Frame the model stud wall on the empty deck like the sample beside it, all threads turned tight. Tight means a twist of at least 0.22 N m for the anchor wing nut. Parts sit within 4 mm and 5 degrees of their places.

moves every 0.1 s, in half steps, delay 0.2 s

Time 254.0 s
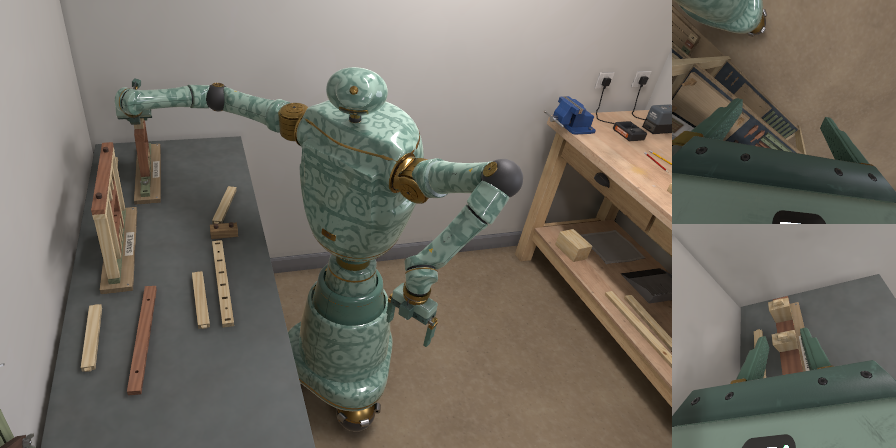C537 R336735702481565574597500525056e411708695 L563780502500600500575501434110e604668519

R497398514502500500500
R497394516
R497392516
R497394516
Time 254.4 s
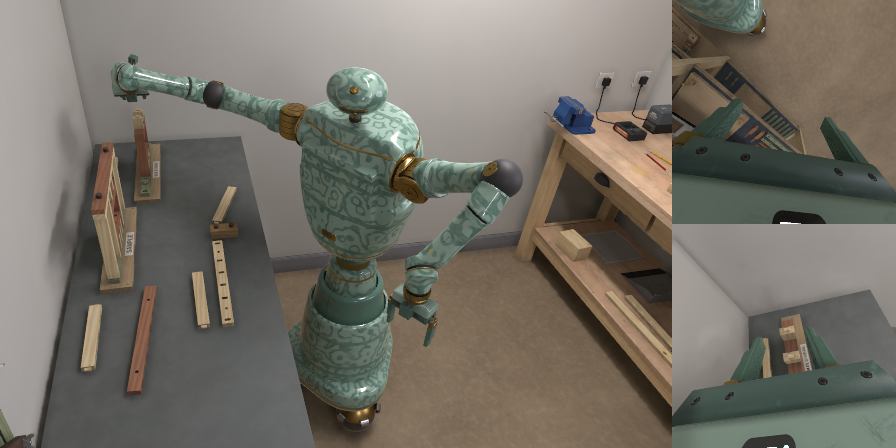C537 R336714705481565573597500525056e409705692 L563780502500600500575501434110e604668519

R497398516
R498416512502500500500
R499440508
R499468506
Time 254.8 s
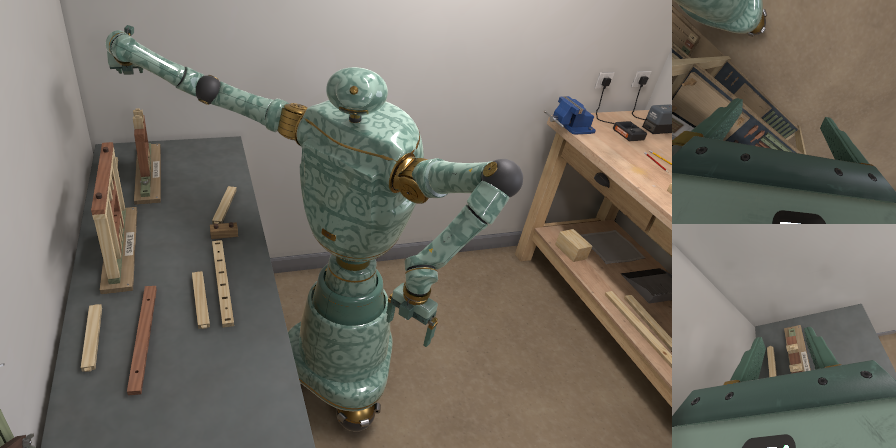C537 R335692708481565573597500525056e406696683 L563780502500600500575500434110e604668519

hold
hold
R500498500
B497497505
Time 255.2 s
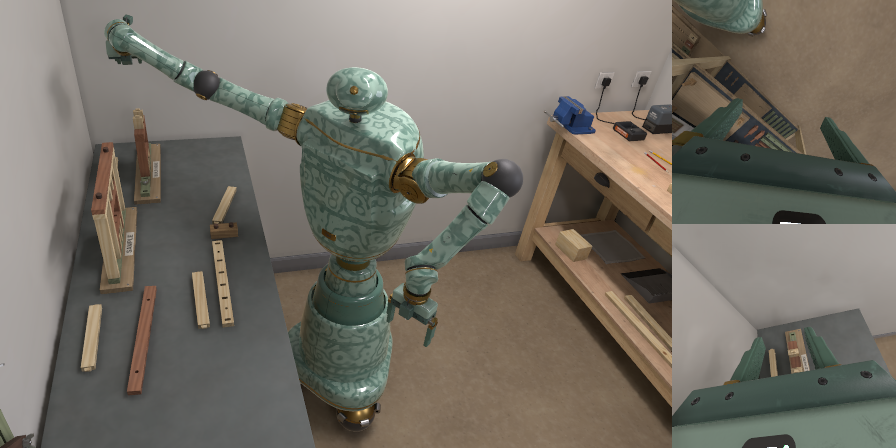C537 R335686709481565574597500525056e406690678 L563780502500600500575501434110e604668519

B492492514
B486485525
B481479535
B476474544
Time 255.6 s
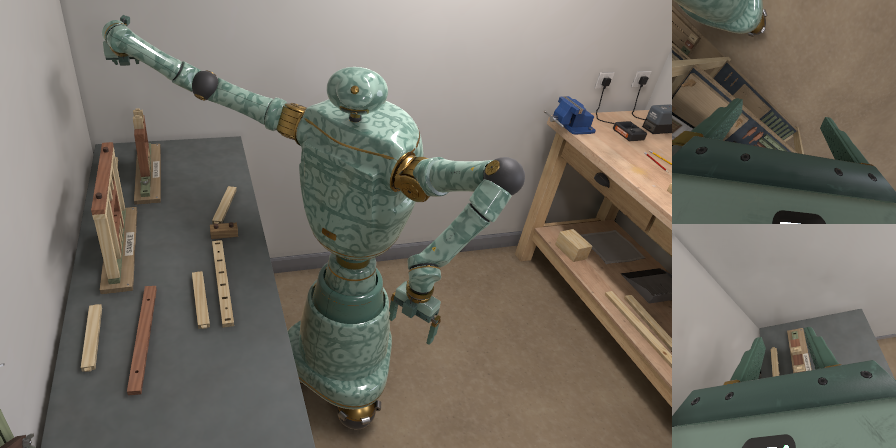C537 R333686706479564574596500527056e405690678 L566780506500600501577501436110e605668522

B473470550
B471467553
B471467553
B472469551
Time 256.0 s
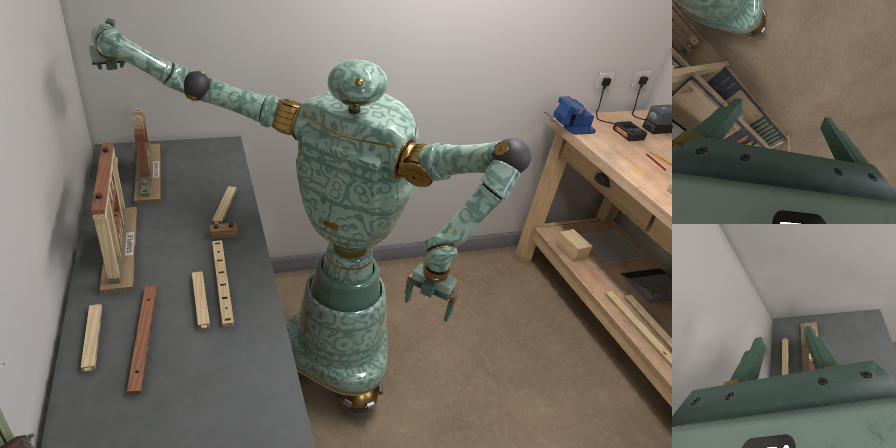C537 R322686694469564570592500540056e398690675 L580780527499600500585501447110e616668546

B475472546
B479477539
B483482530
B489488519
